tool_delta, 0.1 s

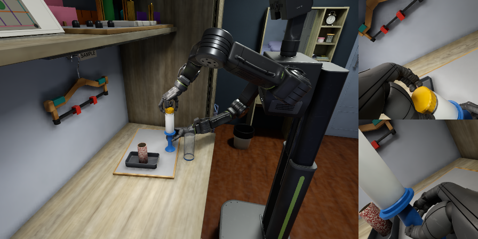R -44 558 881, -60 26 -76, -78 0 62, 18, tips 13 21 105, 20 52 105, 6 52 105, -9 36 47, -18 35 43. L -44 389 875, 1 100 1, 97 -1 24, 48, tips 13 -9 104, 20 -70 105, 5 -69 105, -8 -33 55, -18 -32 49. Base. Camera 634, 0 45 89, 100 -1 0

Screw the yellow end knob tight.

R499500500500500500485t499528489i497484493m499487494r500500500l500500500 L501500500501500432499t500500500i500500500m500500500r500500499l501500499 B500500500
